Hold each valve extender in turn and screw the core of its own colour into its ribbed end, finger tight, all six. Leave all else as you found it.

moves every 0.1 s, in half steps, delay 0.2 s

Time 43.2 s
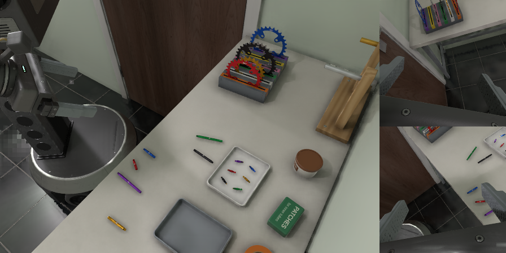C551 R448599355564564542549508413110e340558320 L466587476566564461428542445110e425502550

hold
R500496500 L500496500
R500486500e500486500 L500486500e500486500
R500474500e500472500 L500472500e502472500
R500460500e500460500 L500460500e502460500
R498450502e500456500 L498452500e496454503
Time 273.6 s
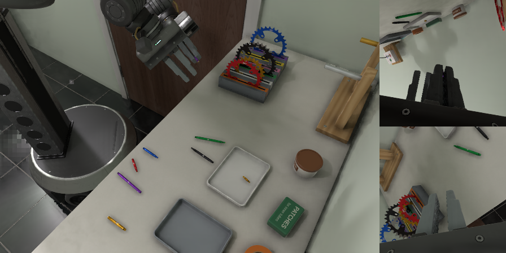C551 R500616380561577481423552463013e447533340 L505617402548517414578447533003e431605510

R429540393472472528500e409516438 L498498498448482596500e500502498
R429544395472472530500 L500496500448482596500e500500498
R431548396474472528500 L500498500448480596500e500500500
R432554400477472527500 L500498500446480596500e500500500
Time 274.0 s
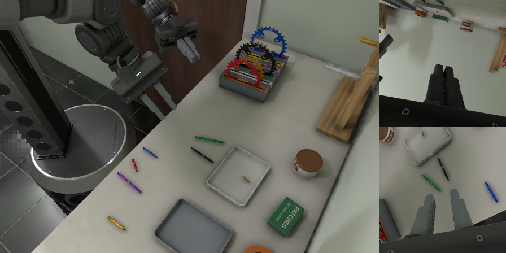C551 R486623357551582475424529442024e428536324 L505617402548517414585513550003e430605510

R437556412481478523500 L500498500446480596500e502498502
R450554426488486516500 L498498500446482596500e502498502
R466552444493492509500e451522484 L500500502446482596500e502498502
R481546464e471520492 L500500502448482594500e500500500
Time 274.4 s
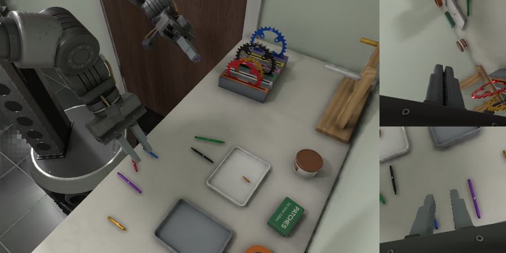C551 R473634336540586469433505426024e411540316 L505616402549517414545579542003e430605510

R489534479 L500500500448480596500e502500500
L498498500447480598500e500500500
L500498500450482590500e500500498
R500498502 L500500500455484581500e497502496
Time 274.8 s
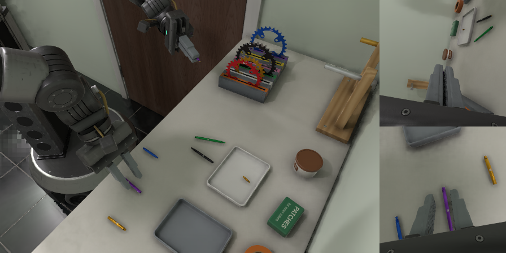C551 R468644327538587468436500423024e404544314 L505616401549518415470595502003e430605510

L500500500466488561500e498502498
L500500500484494530500
hold
hold
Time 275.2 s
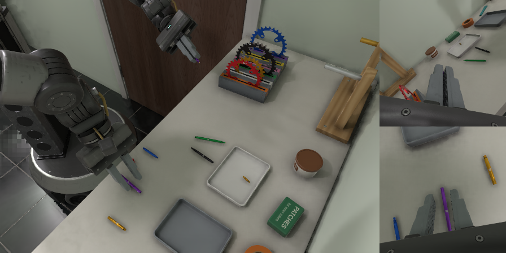C551 R468644327538587468436500423024e404544314 L505616402549517414431568475003e430606509

L498498502
hold
hold
R502504500500500500489
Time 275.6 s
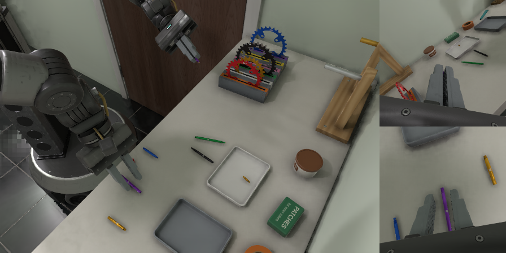C551 R468644327538587468436500423024e404544314 L504616402549518414428564473003e430606509

R504510497
R504514497
R504514497500502500500
R504514497 L500500500
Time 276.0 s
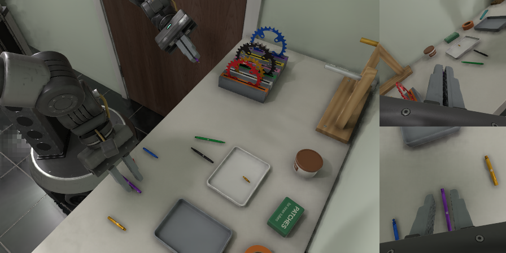C551 R469646327538587468436500423024e405545314 L504616402549518414429564473003e430606509

R506512497
R502510498
R500508498
R500506500
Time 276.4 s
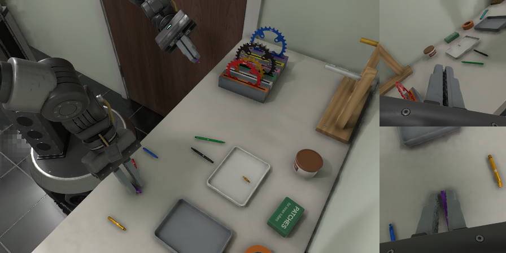C551 R469648326538587468435500424013e407546315 L505616402549518414429564473003e430606509

hold
hold
R500500502500500500487
hold
hold
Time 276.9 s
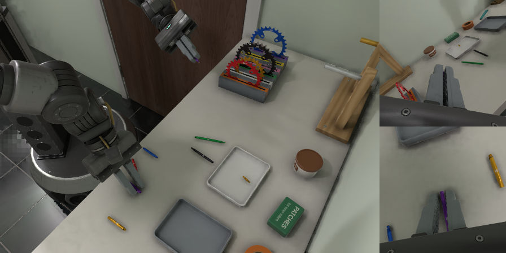C551 R469649326538587468435500424013e407546315 L504616402549518414429565473003e430606509

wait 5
R500502498
hold
hold
hold
R507476509
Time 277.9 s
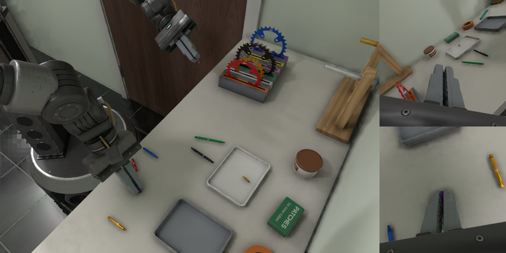C551 R469649326538587468435500424005e407546315 L504616402549518414429565473003e430606509

R517450522500496502500
R534434542501472510500
R547434560501442522500
R554444569502416526500e527474506
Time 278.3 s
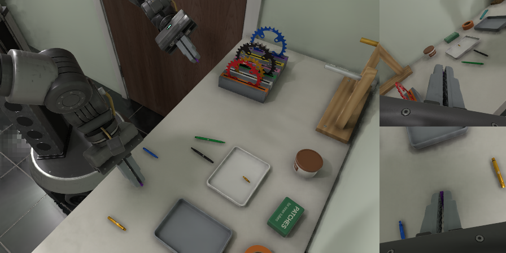C551 R473641331538588471442499419005e408544315 L505616401549518414429565473003e430606509

R554454569505398525500e528472510
R551464566507388521500
R547468562510388513500
R545470563512388502500
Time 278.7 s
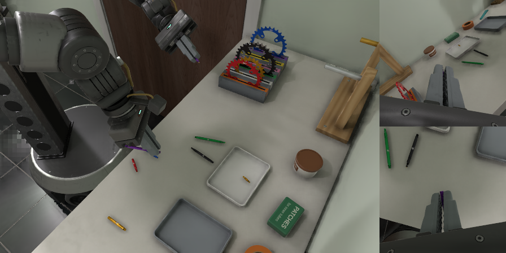C551 R482632343533594494496495400005e412540317 L505616402549518414429564473003e430606509

R543472563514388496500
R545474564516388486500
R545476564519388479500e556488529
R543478567522390471500
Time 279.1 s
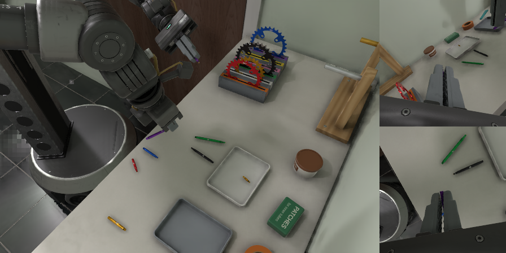C551 R491626356524594526570502428005e419537320 L504616402549518414429565473003e430606509

R546478570525394462500
R544480575528402456500
R545480581530408454500
R542484583527426458500
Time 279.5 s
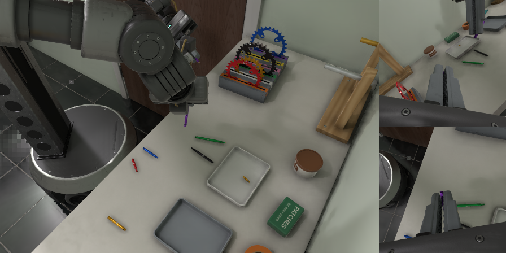C551 R502621372510580559599484505005e435536330 L505616402549518414429565473003e430606509

R536486586522448467500
R522492574512474482500
R510496555505492493500
R502498530
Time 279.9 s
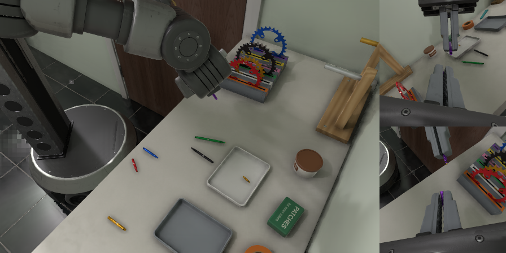C551 R509618389501569572583459538005e446539339 L505616402549518414429564473003e430606509

hold
hold
hold
R498500500
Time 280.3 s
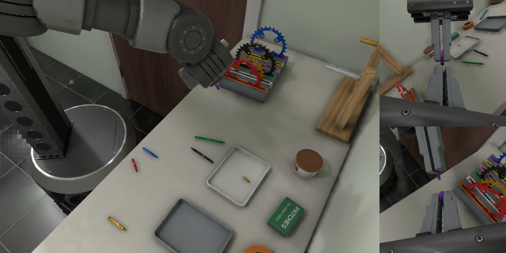C551 R509618393501568573583458538005e446540340 L505616402549518414429564473003e430606509

R497500505
R497498506
R497498508
R495498509
R495498511
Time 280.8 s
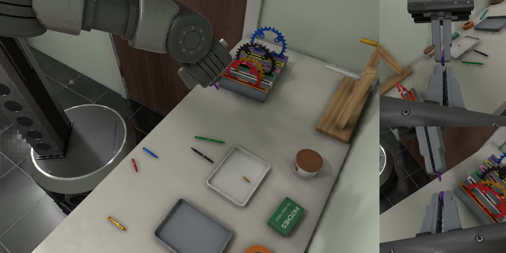C551 R509618394501568573583458538005e446540340 L505616402549518414429565473003e430606509

R495498509
R495498509
R495498509
R497498506
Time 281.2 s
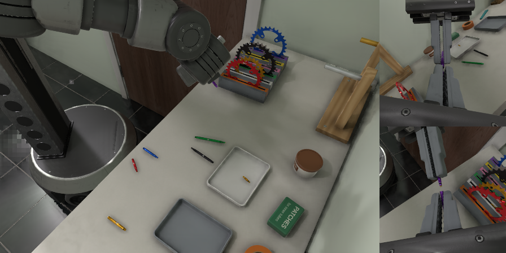C551 R508618396501568573583458538005e446539339 L505616402549518414429564473003e430606509

R497498506
R497498506
R495498507
R495498507
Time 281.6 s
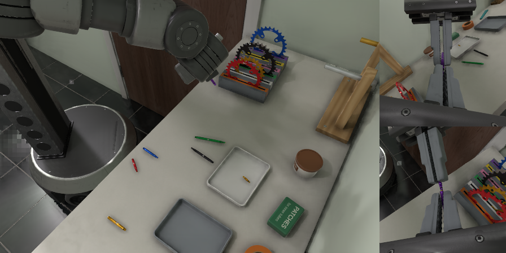C551 R507617397501568573583458538005e445539339 L505616402549518414429564473003e430606509

hold
R499498504
R499498504
R499500504
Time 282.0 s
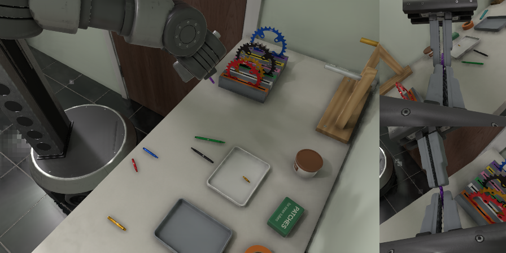C551 R507617398501568573583458538005e445539338 L504616402548518414429564473003e430606509

R497500505
R497498505
R500500500 L500500500
R500500500
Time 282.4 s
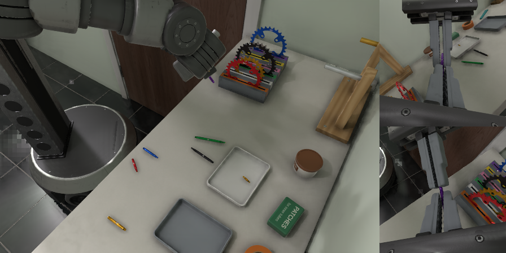C551 R507617399502569573583458538005e445539338 L504616402548518414428564473003e430606510

hold
hold
hold
hold
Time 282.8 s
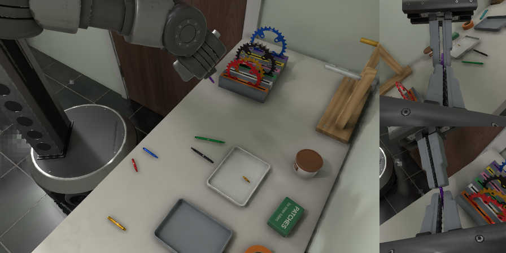C551 R507617399501569573583458538005e445539338 L504616402548518414429564473003e430606509

L498500500524508456500
L498502500547516415500
L498504500558522393500e544466530
L500504500558522393500
L500504500558522393500
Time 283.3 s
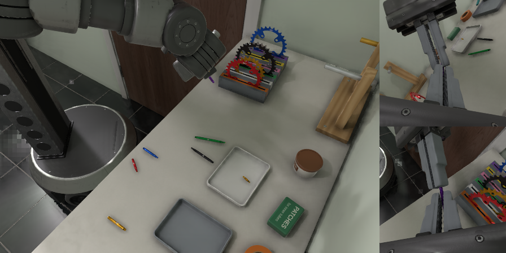C551 R507617399501569573583458538005e445539338 L504616402549517415458591494003e433604512

L500504500560522393500e541456517
L500504502560522393500
L502502502558522393500e537450505
L502502502558522393500
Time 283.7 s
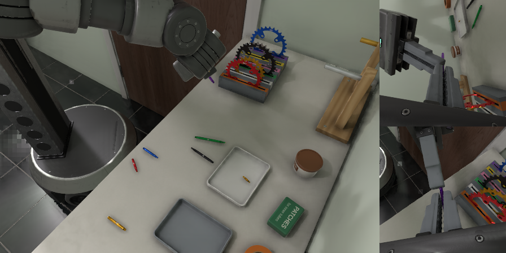C551 R507617398501569573583458538005e445539338 L504617402549517414534587536003e441596517

L502500502558520393500e533446493
L502500502558520393500
L504500501558522393500
L504500501558522393500e521446479
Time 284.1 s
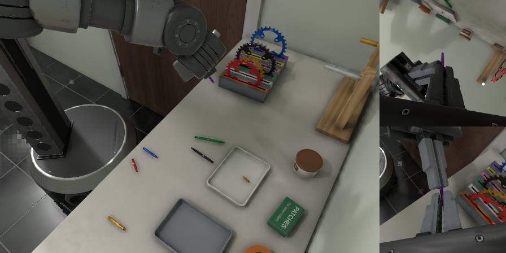C551 R506617399501569573583458538005e445539338 L505618402548517414587506550003e450583517

L502498502558522393500e518452481
L502496502560520393500e511472490
L502496500558520391500e503488495
L502496500558522393500e502496498
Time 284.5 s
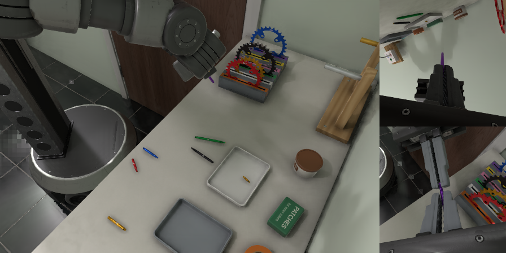C551 R507617399501568573583458538005e445539338 L506618403547517414565427521003e453574514

L500496500558522393500e502498500
L500496500558522391500e500500502
L498496498558522391500e500500500
L498496498558522391500e502496498
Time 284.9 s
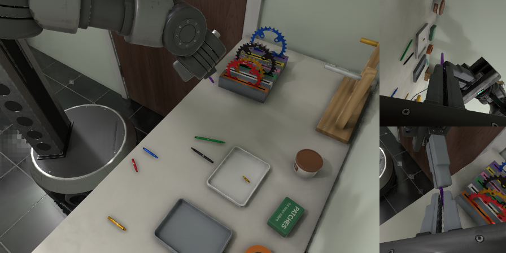C551 R507617399501569573583458538005e445539338 L506617403547518414505402483003e454573514

L498496498558522391500e500498500
L498496498558522391500e500500500
L496498499558520393500e500502500
L496500499560522391500e500500500
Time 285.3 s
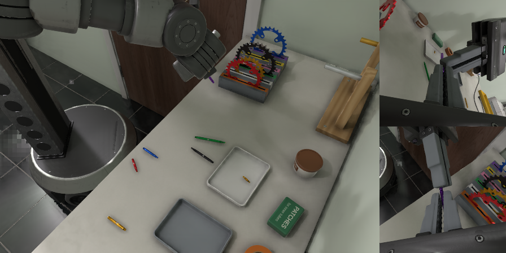C551 R507617399501569573583458538005e445539338 L506616402548518414429451450003e454572514

L495500497560522391500e500500498
L496500499558522393500e500502498
L496502499555520398510e498504498
L498500498535514433500
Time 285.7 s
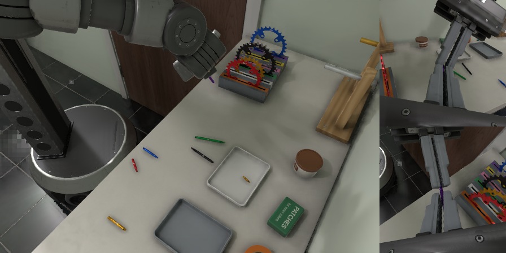C551 R507617399501569573583458538005e445539338 L505616402549518415416536459003e454572513

L498500500515506474500
hold
hold
L500500500
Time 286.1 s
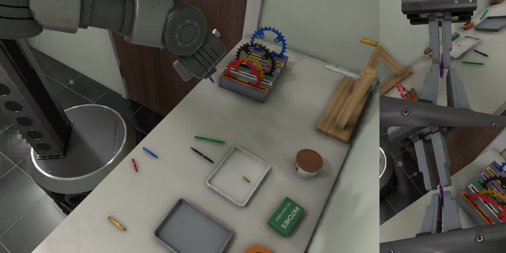C551 R507617399501568573583458538005e445539338 L504616402549518415429565473013e454572513

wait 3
L502502502
L503504504495498507500
L503504504476492544500
L502502502455484583500
L502500502444480605500
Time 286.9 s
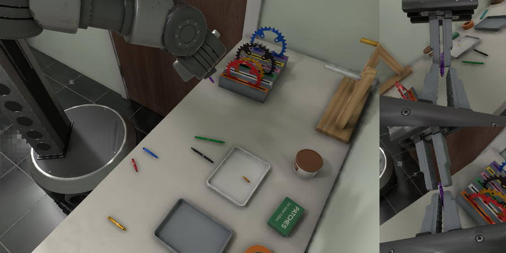C551 R507617399501568573583458538005e445539338 L505617402549517414426561470013e453574514

L500500502442478607500
L500500502442478607500
L498500500440478609500
L498498500442480607500
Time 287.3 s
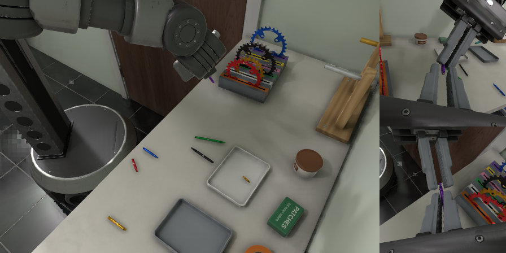C551 R507617399501568573583458538005e445539338 L505617402548518414414493450013e450583517

L498498500442478607500
L500498500442478605500
L500500500442478607500
L500500500442480607500
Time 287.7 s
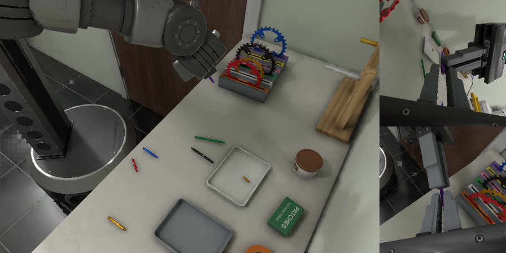C551 R507617399501568573583458538005e445539338 L505617402548518414467413464013e441596516

L500500500442480607500
L500498500442478609500
L500500500442478607500e466524476
L498500500442478607500e480512485
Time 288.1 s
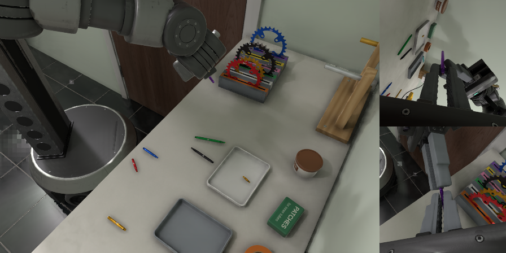C551 R507617399501568573583458538005e445539338 L505617402547517414543410505013e433604511

L500500502440478609500e494504497
L500498500440478609500e500500500
L500500500442478607500e502500500
L500498500442478607500e502500502
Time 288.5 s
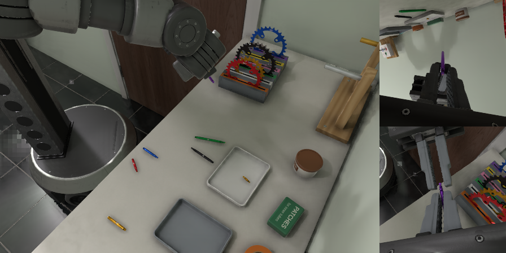C551 R507617399501568573583458538005e445539338 L505617402548517414585465540013e430605510

L500498500442480607500e500500500
L500498502442480607500e500500500
L500500500442478607500e500500500
L500500500440478609500e500500502
